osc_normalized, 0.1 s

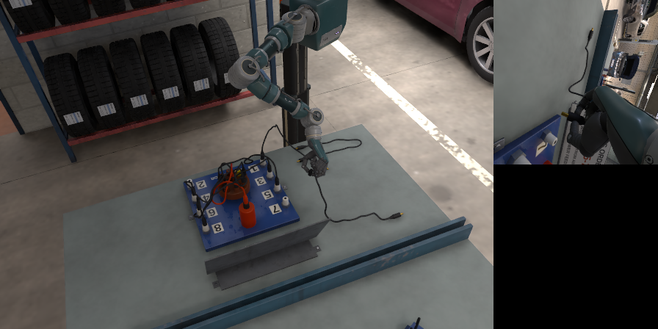R 427 -464 95, 1 -77 -63, 96 20 -22, 4, tips 17 33 106, 19 59 108, 6 45 63, -10 43 56, -22 42 51. Base. Camera 1241 -1347 1283, -59 43 -68, 65 75 -9

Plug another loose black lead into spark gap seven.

[-0.007, -0.070, 0.009, -0.073, -0.050, -0.066, 1.00, 0.000, 0.000, 0.000, 0.000, 0.000, 0.000, 0.000, 0.000, 0.000, 0.000, 0.000, 0.000, 0.000, 0.000, 0.000, 0.000, 0.000, 0.000]
